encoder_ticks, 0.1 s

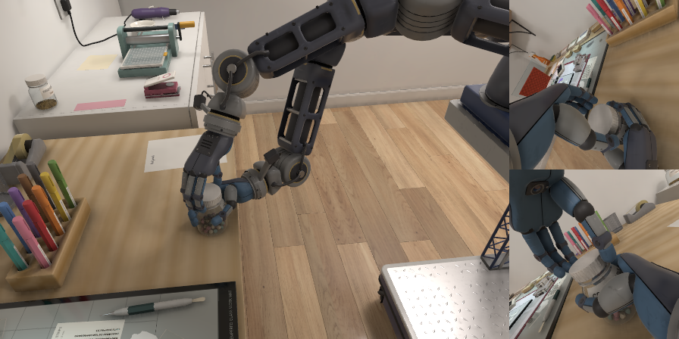R joints 16 82 24 86 141 61 -104, 859 3 47, 42 90 -10, 91 -42 0, 29, tips 14 18 102, 18 62 104, 4 59 104, -10 63 101. L joints -45 76 -54 61 19 47 70, 854 -19 92, 1 2 -100, -60 -80 -2, 59, tips 13 -3 104, 17 -75 105, 3 -75 105, -11 -75 102. Torso joints 530. Camera 788 481 527, -4 -79 -62, -100 8 -4
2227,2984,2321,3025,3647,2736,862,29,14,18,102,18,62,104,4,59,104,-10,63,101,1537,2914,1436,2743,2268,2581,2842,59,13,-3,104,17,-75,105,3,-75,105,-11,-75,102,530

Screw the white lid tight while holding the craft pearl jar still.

2227,2985,2321,3026,3648,2735,863,15,16,50,91,17,40,98,4,49,99,-10,56,100,1537,2914,1436,2743,2267,2581,2842,56,13,-7,104,17,-72,105,3,-72,105,-11,-73,102,529
